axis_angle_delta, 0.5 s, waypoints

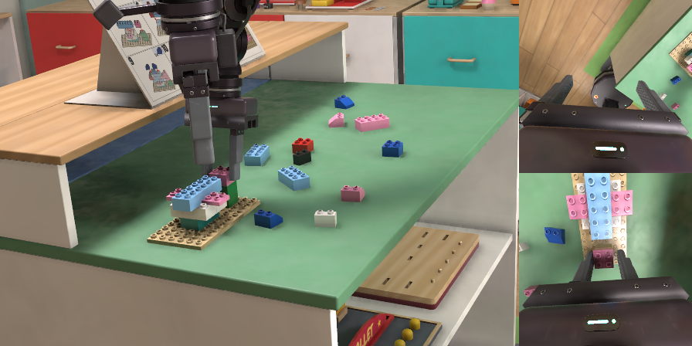R 581 -115 63, 5 20 -98, 96 -27 0, 40. L 492 282 246, 0 0 -100, 26 -97 0, 110. Base. Camera 241 1167 519, 20 -92 -33, -98 -18 -8

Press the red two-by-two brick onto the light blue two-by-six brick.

right position: -0.4 -1.2 3.0; rotation: -0.79 0.00 -0.62 0.1; gripper: 5.2
left position: 0.0 0.0 0.0
base: 0.0 0.0 0.0
